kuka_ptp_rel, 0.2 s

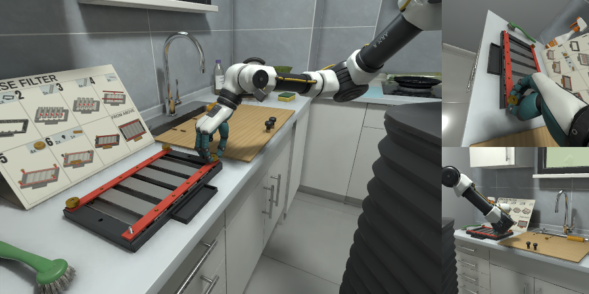R joints -3 47 112 54 -64 -11, 429 -361 47, 0 0 -100, 90 44 0, 17, tips 16 32 124, 24 64 125, 6 63 125, -10 40 63, -21 40 56. Torso joints 356. Base. Camera 489 249 359, -12 -90 -43, -99 14 -2

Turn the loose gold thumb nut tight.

PTP_REL {A1 0.23, A2 -9.62, A3 2.72, A4 -21.46, A5 -6.58, A6 20.14}
GRIP(1.4)
SET_ring({ring_x 0.0, ring_y -0.1, ring_z -1.0})
SET_little({little_x 0.7, little_y 1.1, little_z -1.3})
